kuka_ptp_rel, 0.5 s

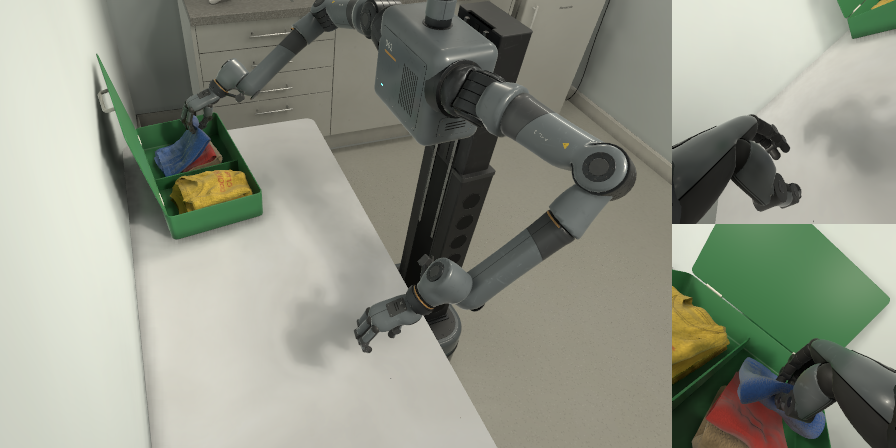R joints 7 76 -42 88 32 -6 46, 571 -484 127, 24 3 -97, 97 8 25, 6, tips 14 37 122, 25 59 123, 6 60 124, -14 58 121. L joints -57 86 1 111 -32 1 104, 351 438 135, 5 -1 -100, -98 17 -5, 46, tips 16 -16 123, 26 -78 125, 6 -78 124, -15 -78 121. Torso joints 747. Base. Camera 724 977 1106, -30 -65 -70, -93 38 5

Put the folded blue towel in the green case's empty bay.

R: PTP_REL {A1 8.97, A2 4.03, A3 -13.67, A4 0.85, A5 9.61, A6 -3.45, A7 -1.95}
R: GRIP(0.0)
R: SET_thumb({thumb_x -0.5, thumb_y 1.3, thumb_z -0.5})
R: SET_middle({middle_x 0.0, middle_y -1.0, middle_z 0.1})
L: GRIP(46.3)
